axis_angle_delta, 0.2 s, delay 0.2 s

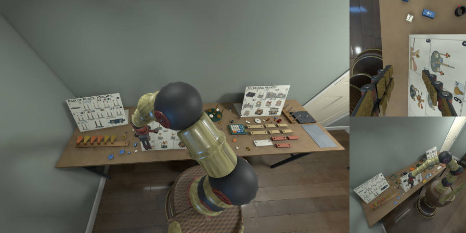R 454 209 149, 0 -2 -100, 97 -26 0, 56. Base. Camera 46 167 937, 57 -23 -79, -36 -93 0

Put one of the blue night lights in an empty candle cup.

position: 3.8 11.9 -0.1; rotation: 1.00 -0.07 0.02 0.8
base: 0.0 0.0 0.0
